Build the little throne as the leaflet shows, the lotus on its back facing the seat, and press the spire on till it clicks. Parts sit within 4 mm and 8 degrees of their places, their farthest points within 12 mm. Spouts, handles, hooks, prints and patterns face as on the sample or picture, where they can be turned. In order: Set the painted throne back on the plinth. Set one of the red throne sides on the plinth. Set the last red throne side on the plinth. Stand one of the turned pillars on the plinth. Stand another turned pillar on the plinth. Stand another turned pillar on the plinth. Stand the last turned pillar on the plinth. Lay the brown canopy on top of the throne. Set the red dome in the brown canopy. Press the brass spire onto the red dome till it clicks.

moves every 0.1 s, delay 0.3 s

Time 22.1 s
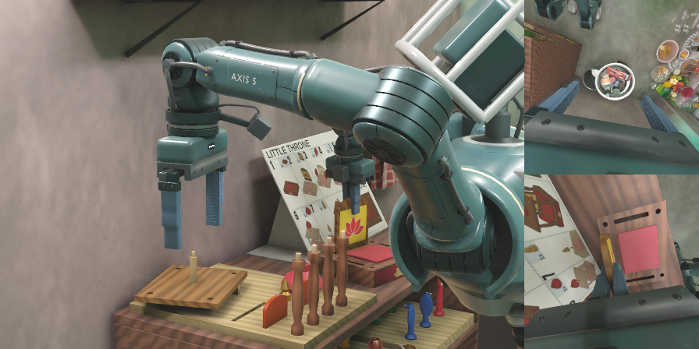C511 R551620750508599510573501431008e616565715 L481572523501600500465500406110e538526476

R500503500
R500500500500500500522
R500499500
hold
hold
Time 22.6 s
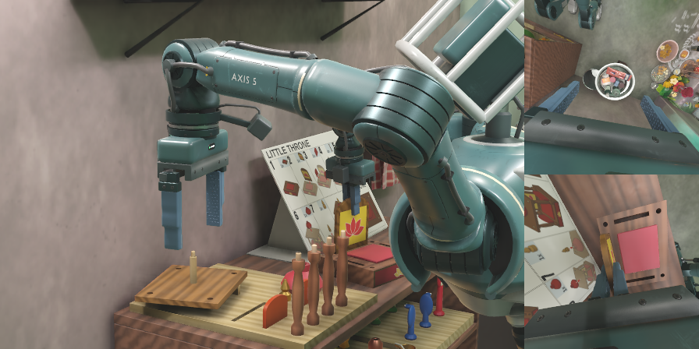C511 R551620750508599510573501431011e616566715 L481572523501600500465500406110e538526476

hold
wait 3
R500491500
R499481500
R498469497
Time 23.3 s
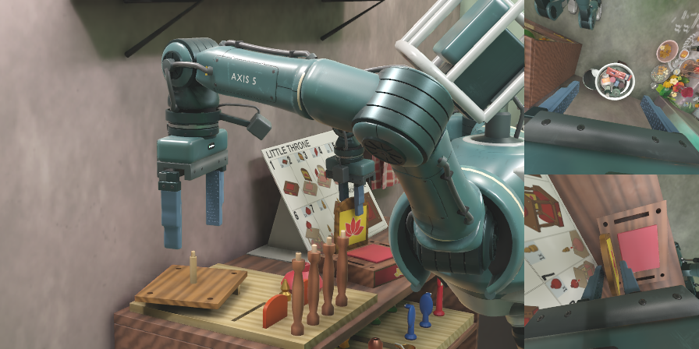C511 R551619750508599510573501431030e616566715 L481572523501600500465500406110e538526476

R497464492500498500540
R494474487500488500540
R493488483501476500540
R492498483502466501540
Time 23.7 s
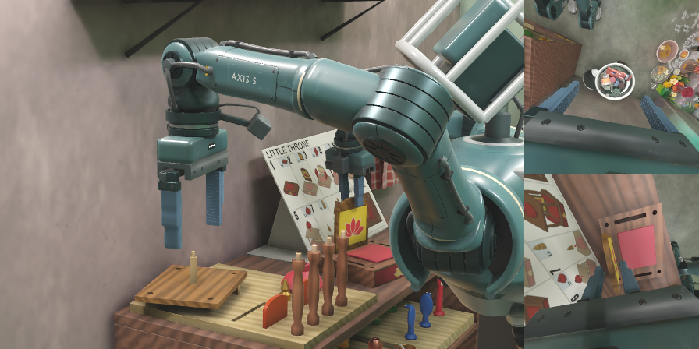C511 R550610749508599510573502431030e615563715 L481572523501600500465500406110e538526476

R492501483503459501540
R491503482503457501535
R490504480502457501500
R489505478502457502500
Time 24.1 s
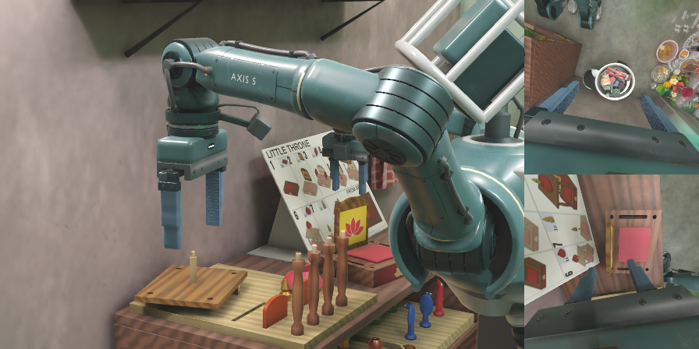C511 R547605743502599515593504464065e618565715 L481572523501600500465500406110e538526476

R490506476502457502500
R490506475502457501500
R489506475503457501500
R489506475503457502500
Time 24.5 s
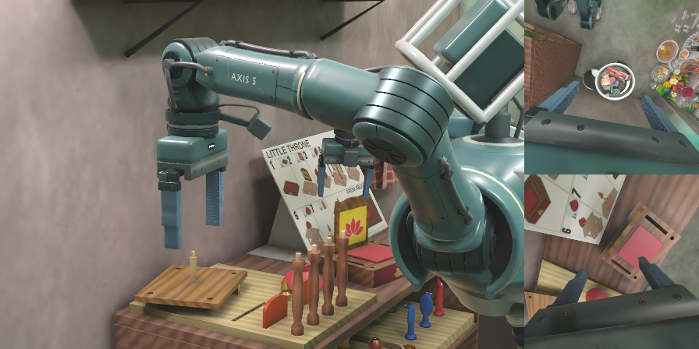C511 R543607734490598517596505526096e622568715 L481572523501600500465500406110e538526476

R489506474502457502500
R490507473502457501500
R490506474503457501500
R490506474503457501500
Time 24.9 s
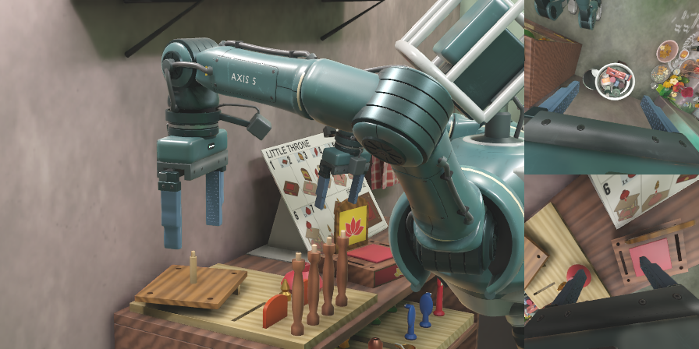C511 R538609723479597511562505578096e623570714 L481572523501600500465500406110e538526476

R490506474502457501500e493494500
R491507473500457501500e492492501
R492506473498457502500e489492501
R493507473497457501500
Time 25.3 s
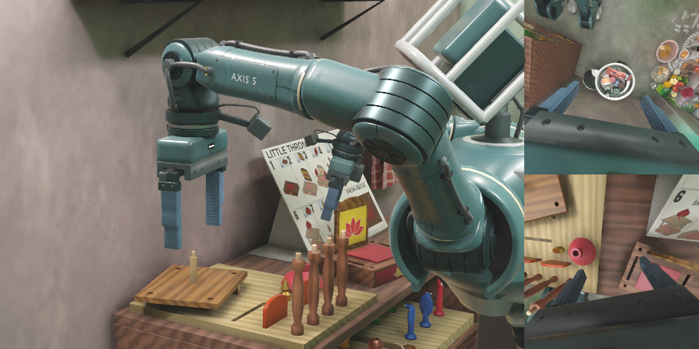C511 R533612712474597500505501600096e622569715 L481572523501600500465500406110e538526476

R493506473498457501500
R493506473498457501500
R493506473497457501500
R494506474497457500500
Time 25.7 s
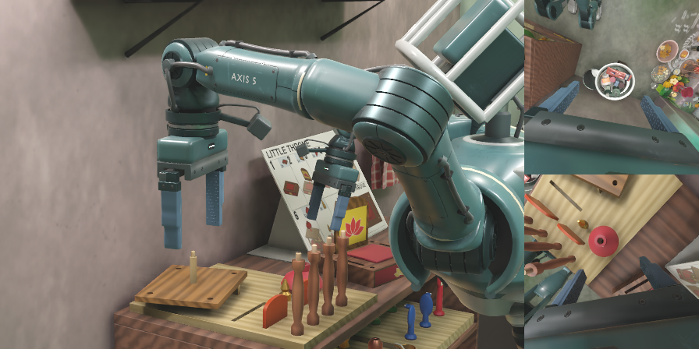C511 R530615701478596483445502583096e616565715 L481572523501600500465500406110e538526476

R494506474497456500500e467488498
R495506475497457501500
R495505476497456501500
R495506478497456501500
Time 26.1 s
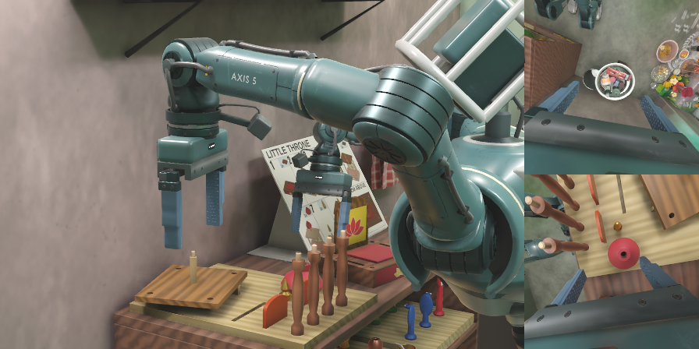C511 R527618690493595470406504535096e603562716 L481572523501600500465500406110e538526476

R495506480497456501500
R497506484497457501500e467496491
R498505487497458501500
R498505489498458501500
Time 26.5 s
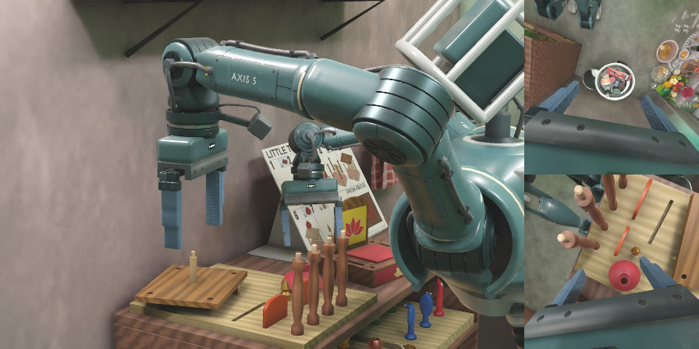C511 R524620680512594468404503472096e589560713 L481572523501600500465500406110e538526476

R497506490498462501500
R495509487499476500500
R494512483499491500500
R495516486
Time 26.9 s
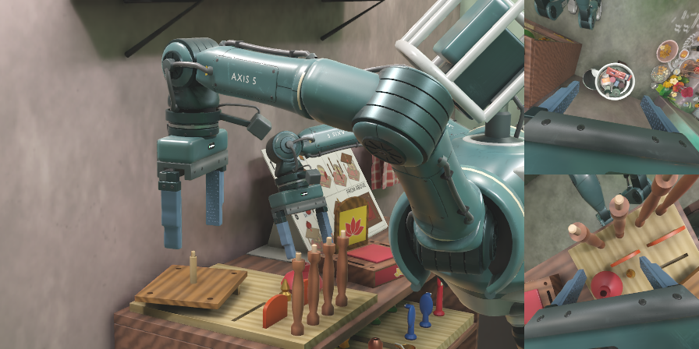C511 R523622674528593478438500422096e577560710 L481572523501600500465500406110e538526476

R497516492
R499511498
R500504500
Re499497499
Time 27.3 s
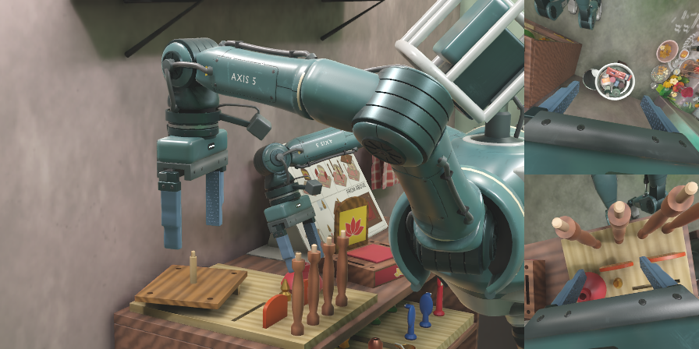C511 R521628668532593481450499414096e571562708 L481572523501600500465500406110e538526476

hold
hold
hold
R500506500
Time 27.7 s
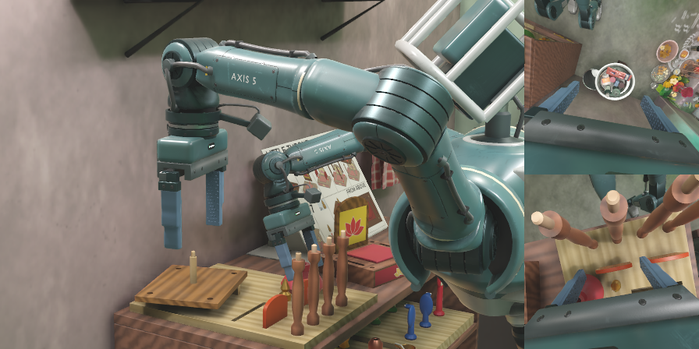C511 R521630668531593481449499414096e571562707 L481572523501600500465500406110e538526476

R500513500
R500519500
R500522500
R500520500
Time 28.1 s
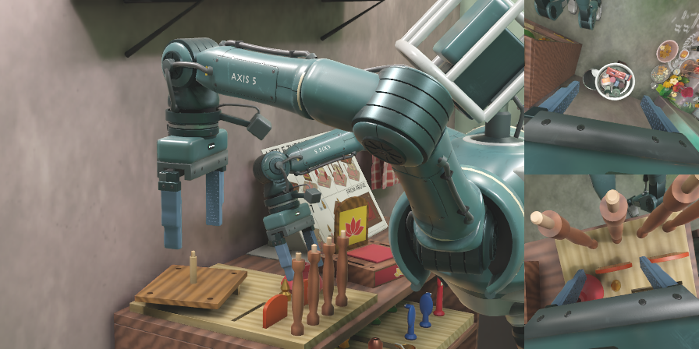C511 R521631668531593481449499414096e570563707 L481572523501600500465500406110e538526476

R500514499501500500460
R500508500501500500460
R500504500500500500460
R500502500500500500460
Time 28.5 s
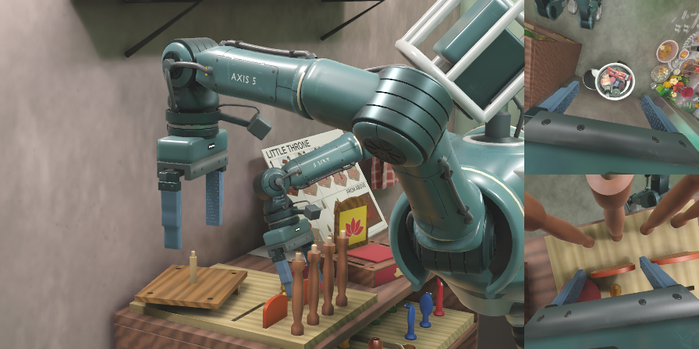C511 R520640668531593481449500414096e569566707 L481572523501600500465500406110e538526476

R500501500500500500490
R500501500500500500490
R500501500500501500490
hold
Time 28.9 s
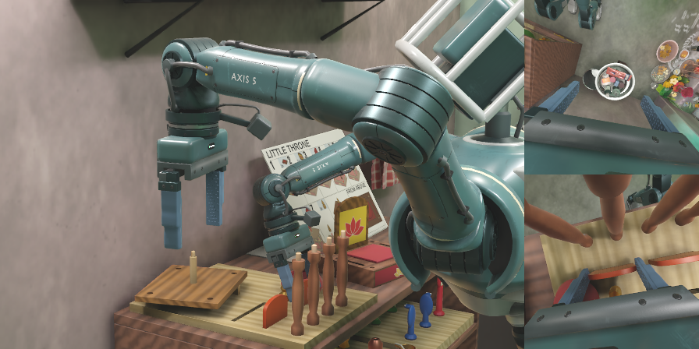C511 R520641668532593482449500414079e568567707 L481572523501600500465500406110e538526476

hold
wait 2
R500492500
R500482501
R503471503e509485503
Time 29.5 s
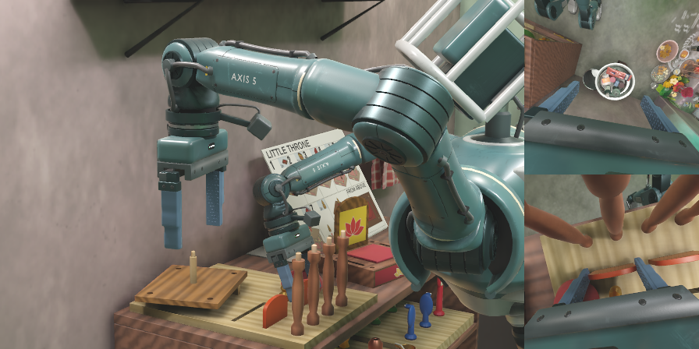C511 R520641668532593481449500414079e569567707 L481572523501600500465500406110e538526476

R507466508e515482505
R513468514500502500500
R518475520500506500500
R523479526499517500500
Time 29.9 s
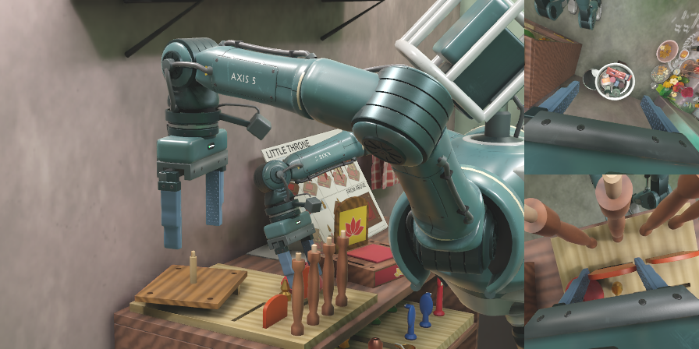C511 R522631670531593481448500414079e572562708 L481572523501600500465500406110e538526476

R526484530499528499500
R530488535500532499500
R533491538500531500500
R535492541500530500500
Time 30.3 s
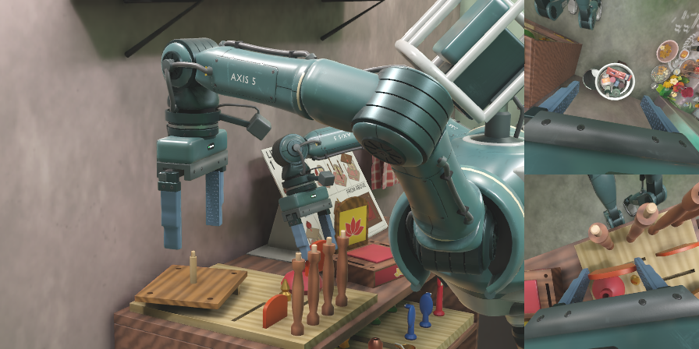C511 R531621680526593474430499429079e589561714 L481572523501600500465500406110e538526476

R533493543500529500500
R531494544500528499500
R529494546500527499500
R527493547500527499500
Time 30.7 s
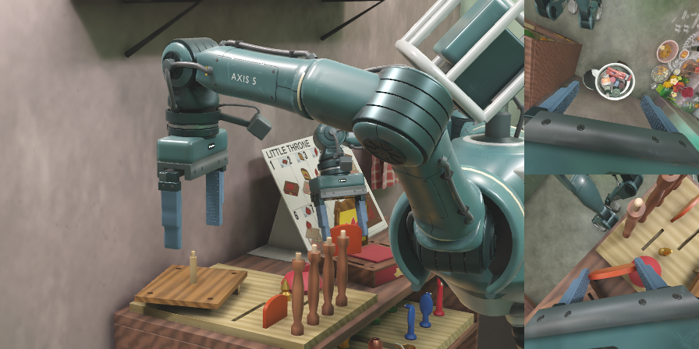C511 R546618697511593465406499466079e615568716 L481572523501600500465500406110e538526476

R527494549501528500500
R525494550501528500500
R523494552500529499500
R520495550500530499500e510509495
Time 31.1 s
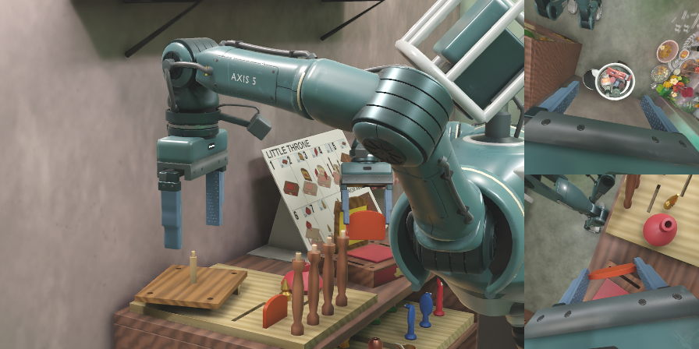C511 R558615716497593462400499506079e630574712 L481572523501600500465500406110e538526476

R519498549501531500500e508510496
R516503543501530500500
R513508537500527500500
R511513529500517500500
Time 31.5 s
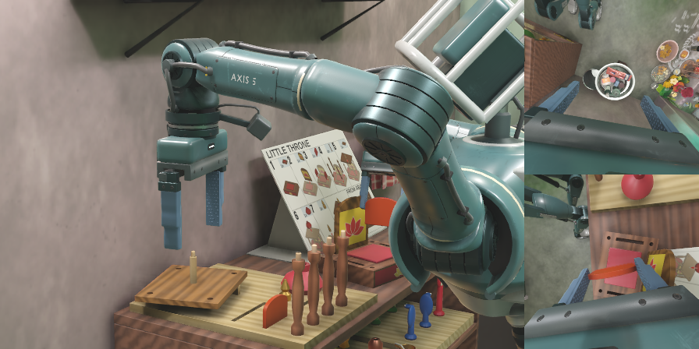C511 R568613737482592467412500548079e636578710 L481572523501600500465500406110e538526476

R509517523
R507522517
R505525512
R503525507
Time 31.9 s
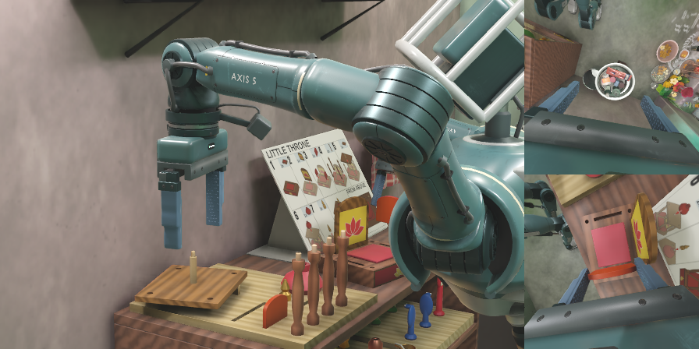C511 R573618750473592472428500569079e637579709 L481572523501600500465500406110e538526476

R502521503
R501512500
hold
hold
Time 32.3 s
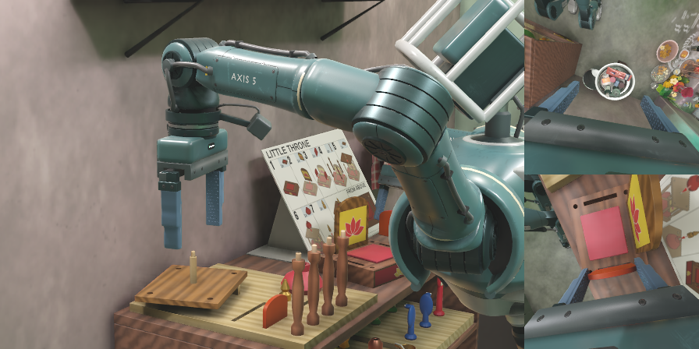C511 R575628753474592472427500569079e637578710 L481572523501600500465500406110e538526476

R500500500
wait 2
R499503500
R499507500
R500509500
R500508500
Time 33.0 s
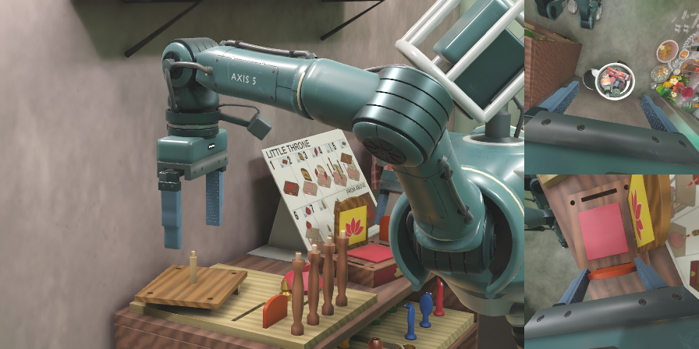C511 R575629753474592473427500569079e637578710 L481572523501600500465500406110e538526476

R500509500
R500511500
R500514500500500499500
R500514500
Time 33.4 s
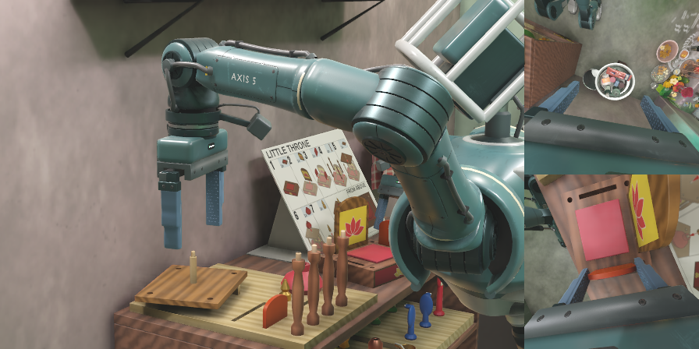C511 R575633753474592473427499569079e637578710 L481572523501600500465500406110e538526476

R500510500
hold
R500508500
hold
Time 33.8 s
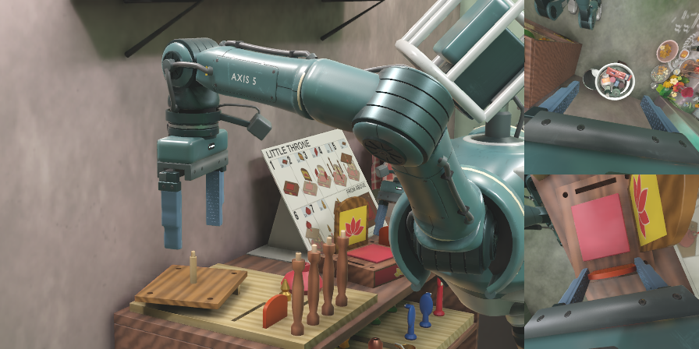C511 R575636753474593473427500569079e636578710 L481572523501600500465500406110e538526476

hold
R500504500
R500501500500500500517
R500500500
hold
R500498500
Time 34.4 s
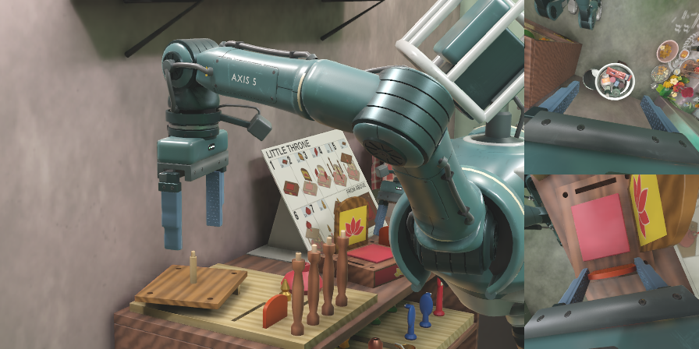C511 R575636753474593473427500569084e636578710 L481572523501600500465500406110e538526476

hold
hold
hold
R499492500
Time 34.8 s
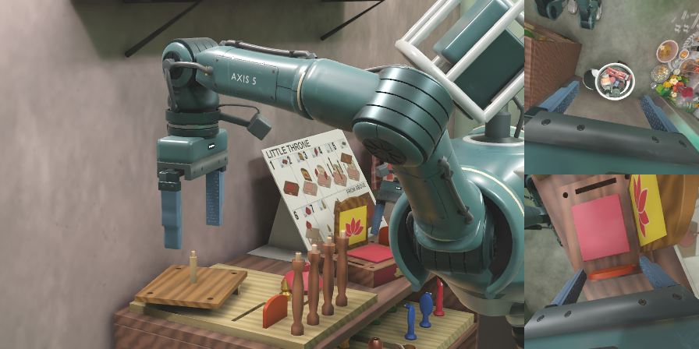C511 R575636753474593473427500569096e636578710 L481572523501600500465500406110e538526476

R499482500
R500467500
R499457499e499502499
R498450498501500500500
R496448496
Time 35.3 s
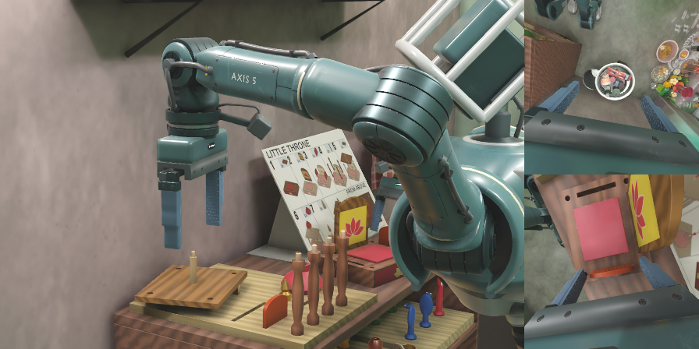C511 R575631753474593473427500569096e637578710 L481572523501600500465500406110e538526476

R493455492500501499500
R490466488500503498500
R485481482501508497500
R479493475502512496500
